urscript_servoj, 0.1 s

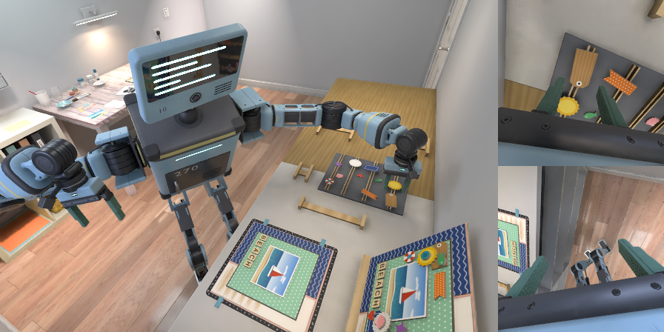R joints 137 89 -63 140 -61 103 -92, 302 -338 246, 22 13 -97, -48 -85 -22, 110. L joints 111 68 -74 63 84 -95 -54, 525 611 73, 1 0 -100, -75 -66 -1, 50. Torso joints 362. Base. Camera 958 -168 819, -71 32 -63, 46 89 -7
servoj([2.3968, 1.5458, -1.1066, 2.4371, -1.0649, 1.8055, -1.6103]) # right
rq_move(0) # right
servoj([1.9447, 1.1886, -1.2974, 1.0998, 1.4591, -1.6542, -0.9466]) # left
rq_move(138) # left
set_torso([0.362])
set_base([0.000, 0.000, 0.0000])

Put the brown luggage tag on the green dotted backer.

servoj([1.9260, 1.1883, -1.2978, 1.0989, 1.4613, -1.6351, -0.9467]) # left
set_base([0.000, 0.000, 0.0001])
